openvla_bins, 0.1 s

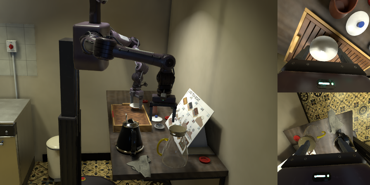R 114 129 1318, -5 95 31, -100 -6 3, 98. L -20 93 1977, -5 95 31, 60 28 -75, 95. Base. Camera 1640, 6 -95 -31

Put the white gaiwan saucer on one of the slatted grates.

128 128 128 128 128 128 228 127 135 130 128 128 128 201 128 128 128
